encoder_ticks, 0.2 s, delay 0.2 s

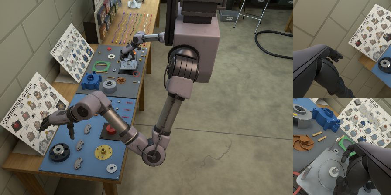R joints -4 44 77 62 -43 -28, 426 -558 75, -1 0 -100, 99 17 -1, 23, tips 15 20 108, 23 73 110, 5 43 74, -11 40 66, -27 37 59. L joints 12 34 126 25 -82 1, 523 387 388, 26 20 -94, -95 24 -21, 96, tips 15 12 123, 26 -105 124, 5 -106 125, -16 -106 122, -40 -102 103. Torso joints 718. Base. Camera 83 973 1213, 9 -71 -70, -99 -13 0
2001,2552,2925,2758,1560,1730,23,15,20,108,23,73,110,5,43,74,-11,40,66,-27,37,59,2180,2438,3483,2335,1114,2064,96,15,12,123,26,-105,124,5,-106,125,-16,-106,122,-40,-102,103,718,0,0,2048

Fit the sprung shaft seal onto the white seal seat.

1931,2645,3049,2765,1559,1857,23,15,20,108,23,73,110,5,43,74,-11,40,66,-27,37,59,2180,2438,3483,2335,1114,2064,96,15,12,123,26,-105,124,5,-106,125,-16,-106,122,-40,-102,103,718,0,0,2048
